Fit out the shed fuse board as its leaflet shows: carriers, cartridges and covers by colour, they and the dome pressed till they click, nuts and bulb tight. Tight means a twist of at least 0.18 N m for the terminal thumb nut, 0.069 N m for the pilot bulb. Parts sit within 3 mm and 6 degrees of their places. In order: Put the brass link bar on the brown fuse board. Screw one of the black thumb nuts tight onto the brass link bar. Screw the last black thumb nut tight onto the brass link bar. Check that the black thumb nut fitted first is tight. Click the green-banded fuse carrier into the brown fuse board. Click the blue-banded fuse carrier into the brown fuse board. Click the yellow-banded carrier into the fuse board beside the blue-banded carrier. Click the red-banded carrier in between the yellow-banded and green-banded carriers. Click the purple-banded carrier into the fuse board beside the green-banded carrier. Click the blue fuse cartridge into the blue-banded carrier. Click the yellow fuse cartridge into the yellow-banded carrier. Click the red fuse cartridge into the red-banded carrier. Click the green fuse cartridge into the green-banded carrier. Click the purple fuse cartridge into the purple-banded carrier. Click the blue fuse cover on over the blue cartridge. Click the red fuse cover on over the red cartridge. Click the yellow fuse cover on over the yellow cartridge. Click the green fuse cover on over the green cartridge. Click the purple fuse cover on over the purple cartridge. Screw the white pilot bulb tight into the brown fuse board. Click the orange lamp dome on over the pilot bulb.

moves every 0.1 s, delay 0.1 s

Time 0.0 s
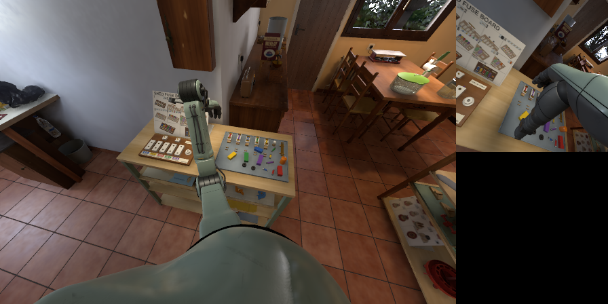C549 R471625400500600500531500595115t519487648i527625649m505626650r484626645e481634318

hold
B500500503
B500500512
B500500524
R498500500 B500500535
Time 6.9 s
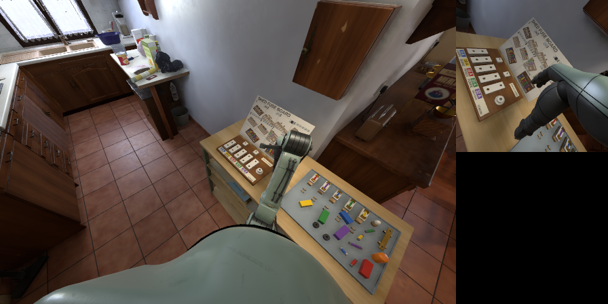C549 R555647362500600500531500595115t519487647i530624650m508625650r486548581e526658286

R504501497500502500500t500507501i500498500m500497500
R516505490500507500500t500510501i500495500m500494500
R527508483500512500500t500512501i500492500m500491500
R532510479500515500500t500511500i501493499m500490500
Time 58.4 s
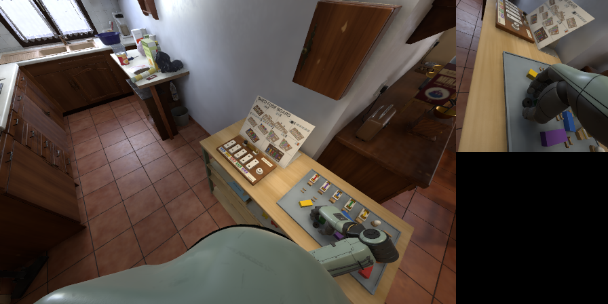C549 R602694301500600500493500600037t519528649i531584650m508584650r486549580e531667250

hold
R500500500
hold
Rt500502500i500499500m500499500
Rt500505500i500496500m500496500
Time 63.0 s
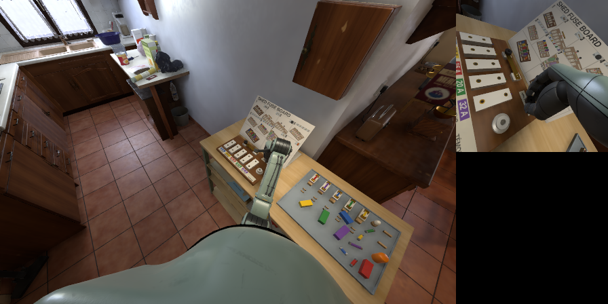C549 R552681393500600499522501597016t520540648i531575650m507575649r486551568e520656292

R478500543501504500500
R483506533501503500500
R489510521
R496508510501501499500
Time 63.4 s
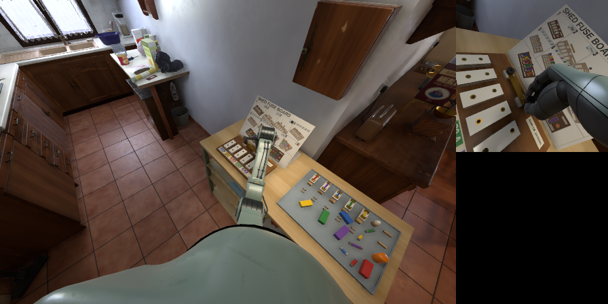C549 R543682409499600499527501596016t519540648i531575650m507575649r486551568e518651301

R500502503
R500500500501500500500
hold
hold
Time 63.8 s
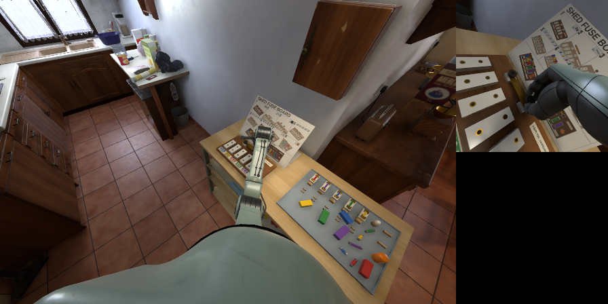C549 R542683411500600500527500596016t519540648i531575650m507575649r486551568e517651301

hold
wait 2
R501504498
R501507497
R501507497
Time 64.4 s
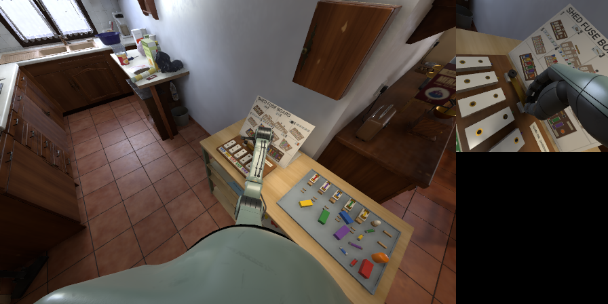C549 R542685411500600500527500596016t519540648i531575650m507575649r486551568e517651300

R502505498
R502503500
R501502502
R499503503
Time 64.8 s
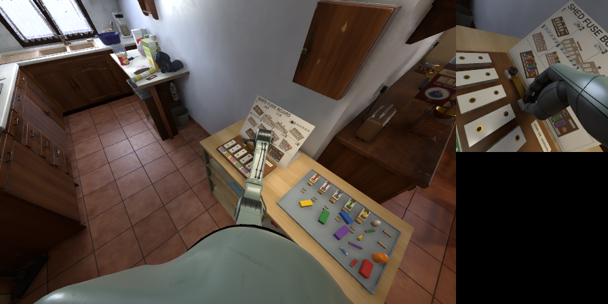C549 R543686411500600500527500596016t519540648i531575650m507575649r486551568e517651300

R497503502
R496502499
R496502497
R499502496
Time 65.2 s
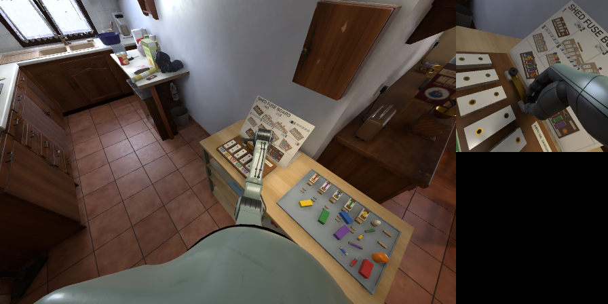C549 R542686411500600500527500596016t519539648i531574649m507575649r486551568e517652300

R501501497
R502501499
R502501500
R501502500
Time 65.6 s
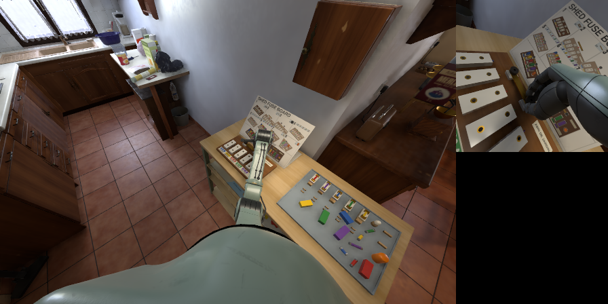C549 R542687410500600500527500596016t519540648i531575649m507575649r486551568e517652299

R500502501500503500500
R500502501500514500500
R499502501500526500500
R499502501499533500500
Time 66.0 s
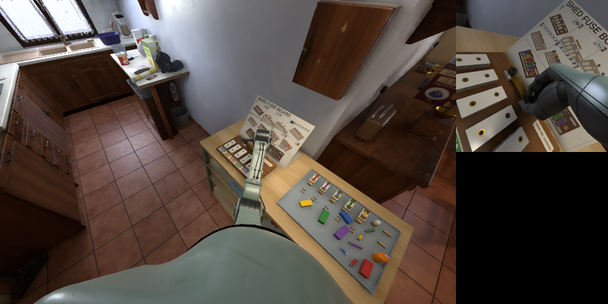C549 R542687411500600501541500591016t519539648i531574649m507575649r486551568e514652301

R499502501499534500500
R499502501499534499500
R500501501499533499500
R500498501500522500500
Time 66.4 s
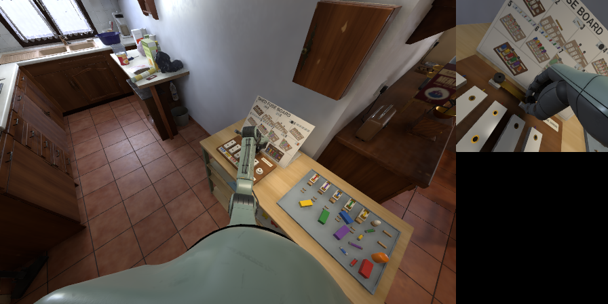C549 R542687411500600500580500560016t519540648i531574649m507575649r486551568e509648307

R500495500500509500500
R500494500
hold
hold
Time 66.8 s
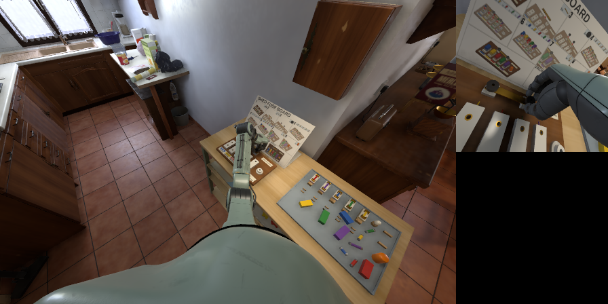C549 R542686410500600500588500548016t519539648i531574649m507575649r486551568e508646308

R501497500t500509498i499496499m500495498
R502500500t500501500i500499500m500499500
R502500500t500499500i500501500m500501500
R500500501
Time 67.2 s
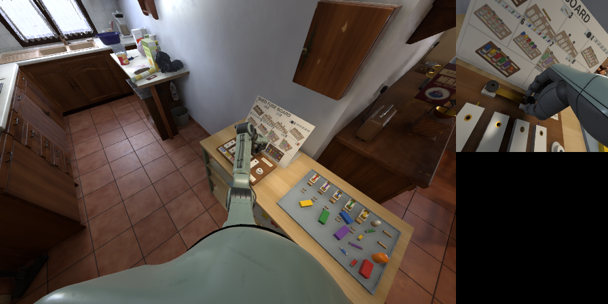C549 R542686411500600500588500548019t519537649i531574649m507575650r486551568e509646309

R493500505t500500499i500502500m500502500
R488500506i500502500m500502500
R498501490t501498499i500503500m500503499
R512502473t500498500i500501500
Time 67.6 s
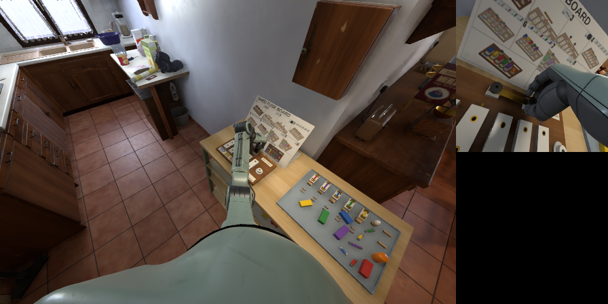C549 R540686412500600501588500548023t518537648i531576649m507582651r486551568e507645310

R520502480m500498498
R518502499m500499500
R501500524t500499500m500498500r500499502
R483501538t501498500i500501500m501499501r500498506
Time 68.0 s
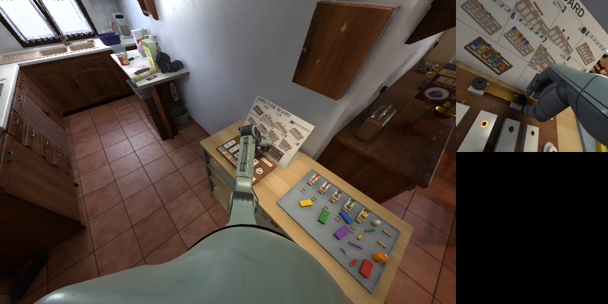C549 R546686411500600500588500548026t514533648i531577649m507580649r486551568e510646309

R475500526r500499506
R478499504t511508500r500499505
R496501477t503503500r500499504
R516500461t500501500r500499504
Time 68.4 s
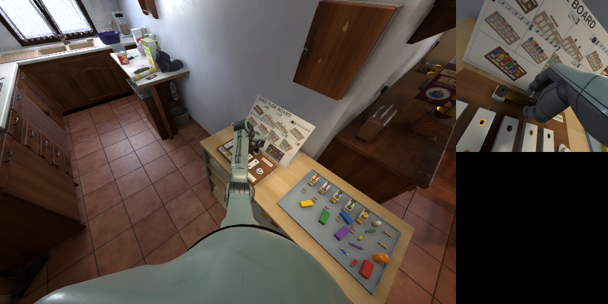C549 R539686413500600501587500548029t520533648i531579650m509584651r486549575e508645309

R525501470
R522501494499500500500t499499500
R505501521i499498500r500500501
R486502537r500500501
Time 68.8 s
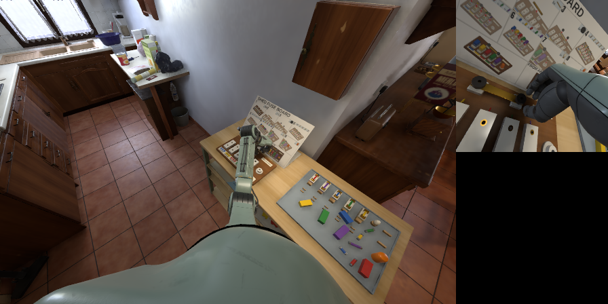C549 R547687410500600500587500549028t518532648i531579650m508579650r486549578e510647308

R477500529r500500502
R477498509t509508500
R491500484t503504500
R511500464t501501500
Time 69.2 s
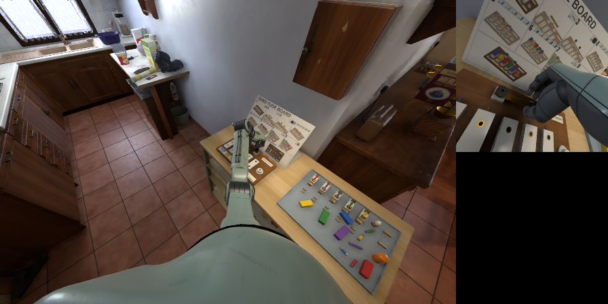C549 R539686414500600500587500549028t520533649i530579650m509582651r486549580e507644310

R523501466t499500500
R523501487
R511501513
R492501533
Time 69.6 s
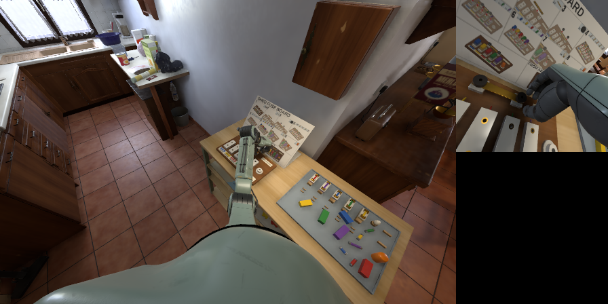C549 R547687409500600500587500549027t519533649i531579650m508579650r486549580e510648307

R479500534
R476499517t509505500
R486500492t505505500
R505500468t501501500
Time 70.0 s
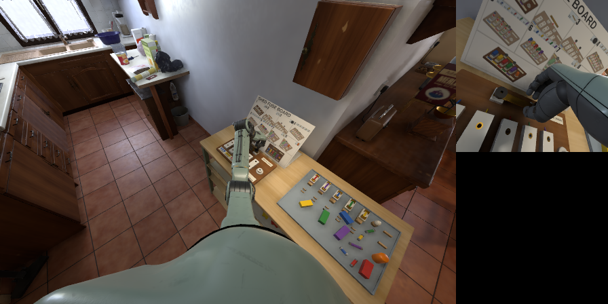C549 R539687414500600500587500549028t520533649i530579650m508580650r486549580e507644311

R520499463
R524501480
R516501505
R497500528
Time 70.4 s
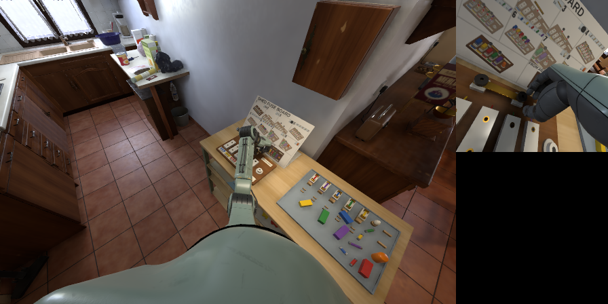C549 R547687408500600501587500549027t520533649i531579650m508579650r486549580e510648306

R482501537
R476499523
R482499499t506507499
R499500474t501502500
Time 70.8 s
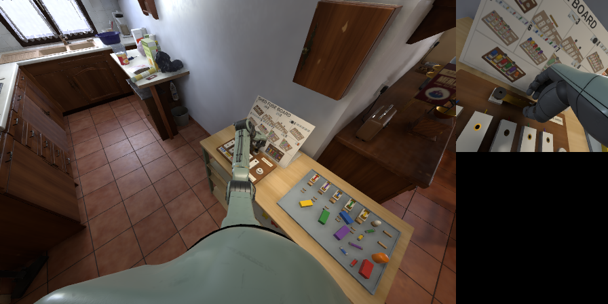C549 R539687415500600500587500549028t520532649i530579650m508579650r486549580e508643312

R517499462
R524501473
R520502497
R503501523
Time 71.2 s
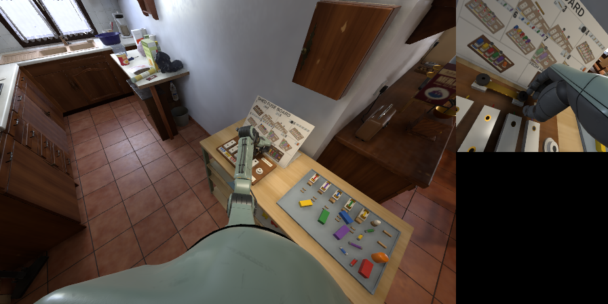C549 R546687406500600501587500549027t520533649i531580650m508579650r486549580e509650305

R485501538
R477499528
R478498507t508508499
R493500481t502503499
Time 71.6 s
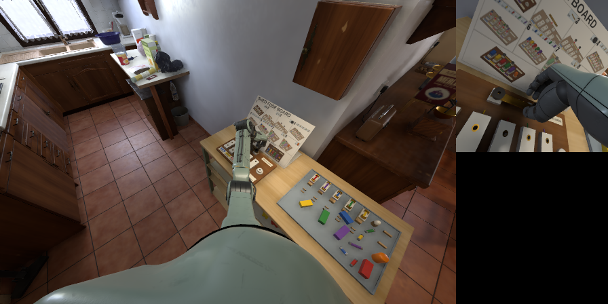C549 R539687416500600500587500549027t519533649i530579650m508579650r486549580e508642312

R513500463t500501500
R518501464t499499500
R509501481
hold
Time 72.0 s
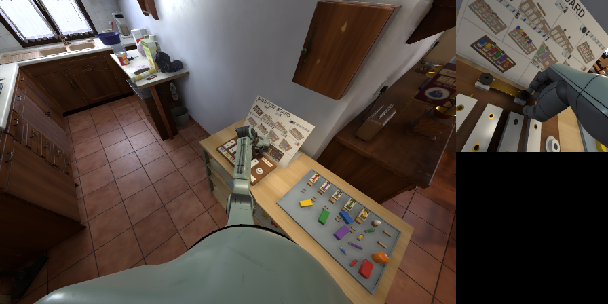C549 R543687405500600501587500549028t519533649i531581650m508579650r486549580e508651303

Ri500497499
Ri500497499
R505500503
R513500508
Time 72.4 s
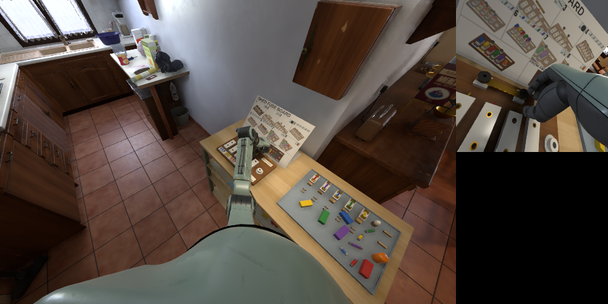C549 R544687405500600500588500548027t519533649i530579650m508579650r486549580e509650304

R507500520
R490500534i500501500
R479499532
R476498514t508507500
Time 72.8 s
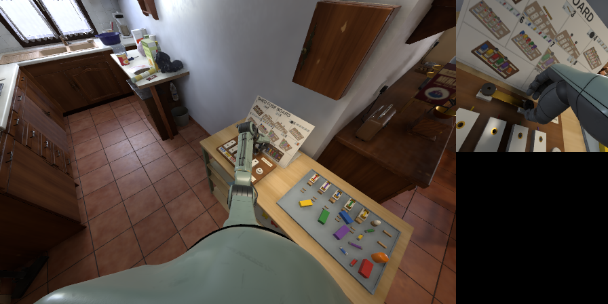C549 R542687416500600500587500549030t517529649i531579649m508579650r486549580e509642313

R488500489
R507500467t501501500
R521500464
R524501482
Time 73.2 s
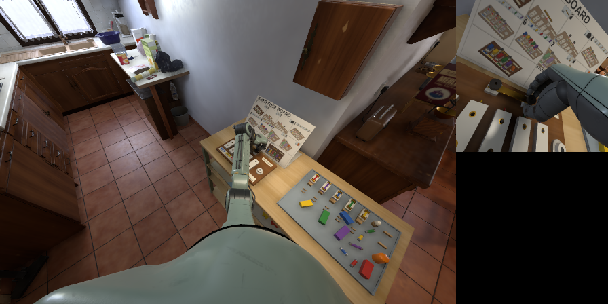C549 R543687407500600501587499549029t520533649i531583650m508580650r486549580e509649305

R515501507i499496500
R496501530
R481501537
R476499520
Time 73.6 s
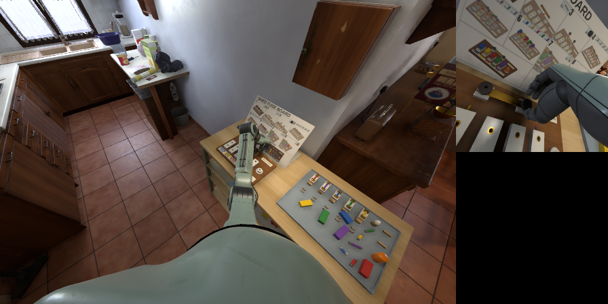C549 R543687416500600500587500549033t516527649i531579650m508579650r486549580e509643313

R483499497t505507499
R500500472t501502500
R518499462
R524501475
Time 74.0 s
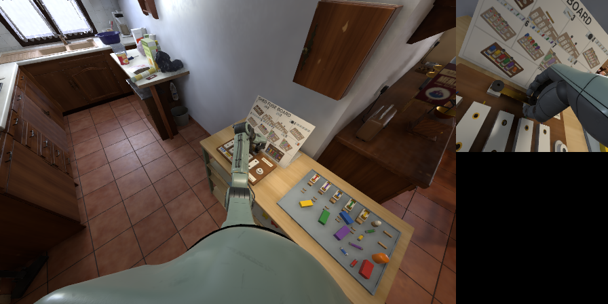C549 R541687409500600501587499549030t520533649i531581651m509583651r486549580e508646308

R519502499i499496499
R502501525
R484501538
R476499526
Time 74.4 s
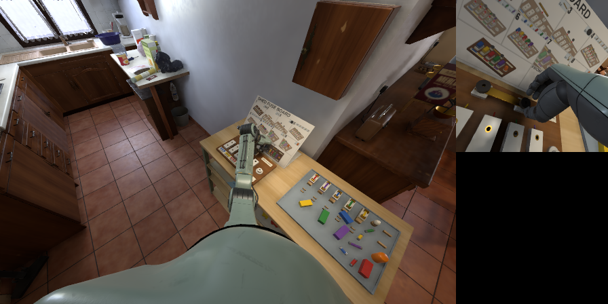C549 R544688414500600499587501549034t513526649i530579650m508579650r486549580e509643312

R479499505t508508499
R495500479t502502500
R514499462t500500499
R524501469t499499500
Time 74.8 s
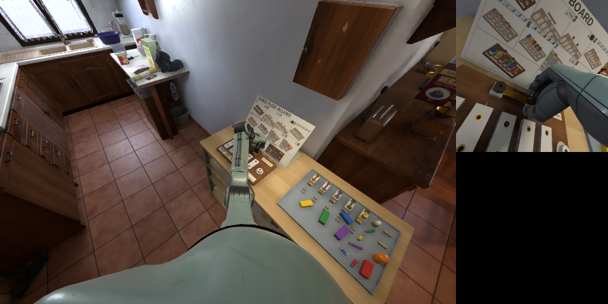C549 R542687409500600501587499549030t520533649i531582651m509582651r486549580e508648306

R523501492
R507500518
R488501536
R478500531
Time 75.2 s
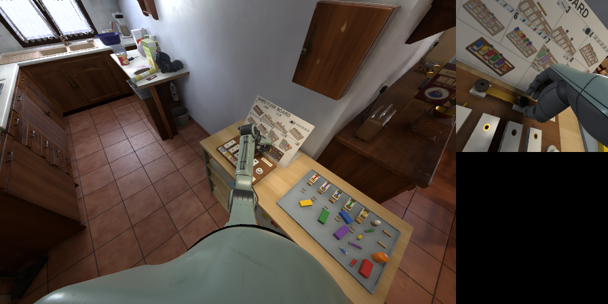C549 R545688413500600499587501549034t513526649i531579650m508579650r486549580e510644311

R477499512t508508500
R489500486
R509499465t500501500
R522500465
